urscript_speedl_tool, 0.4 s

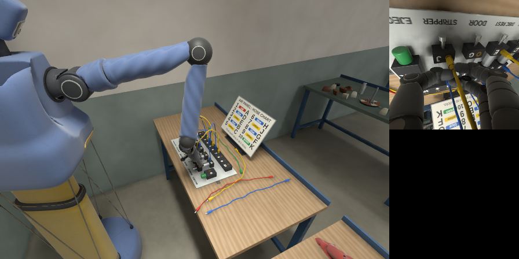R 10 915 965, 30 84 45, -42 -31 85, 0, tips 0 -10 158, 15 9 159, -15 -1 156. Base. Camera 1847, -1 57 82, 100 2 0

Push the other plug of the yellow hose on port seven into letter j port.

speedl(in_tool([0.012, -0.013, 0.026, 0.00, 0.00, 0.00]), a=5)
rq_move(255)
set_thumb([0.000, 0.003, -0.002])
set_index([0.000, -0.003, -0.001])
set_middle([0.000, 0.000, 0.000])
set_base([0.000, 0.000, 0.000])
